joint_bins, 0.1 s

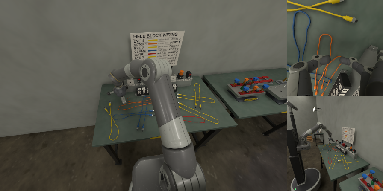R joints -6 49 25 83 -46 56 12, 683 242 77, 13 -2 -99, 95 29 12, 24, tips 0 -25 158, 30 124 157, 0 23 160, -30 125 157. Torso joints 797. Base. Head -8 47. Camera 19 146 816, 67 -9 -73, -14 -99 0

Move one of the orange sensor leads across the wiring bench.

126 129 126 127 128 127 134 34 128 129 127 128 127 129 128 125 127 128 128 129 128 128 128 128 128 128
